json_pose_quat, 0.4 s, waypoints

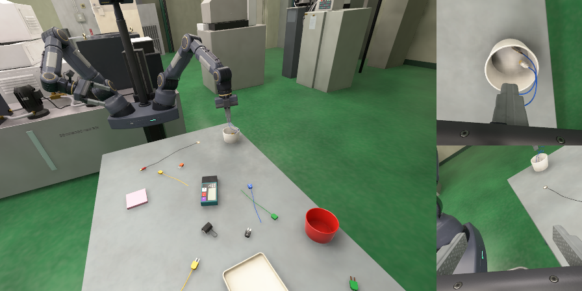R 386 -102 287, -7 89 -45, 94 -10 -33, 110. L 549 490 124, 16 4 -99, 17 98 7, 0. Base. Camera 1496 272 601, -83 13 -54, 21 98 -8
{"right": {"position": [0.386, -0.102, 0.287], "rotation": [0.446, -0.686, -0.504, -0.277], "gripper": 0.110}, "left": {"position": [0.549, 0.490, 0.124], "rotation": [0.077, 0.086, 0.993, 0.029], "gripper": 0.000}, "base": [0.000, 0.000, 0.000]}

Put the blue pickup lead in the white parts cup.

{"right": {"rotation": [0.446, -0.686, -0.504, -0.278]}, "left": {"position": [0.534, 0.484, 0.097], "rotation": [0.042, 0.318, 0.947, -0.017]}}
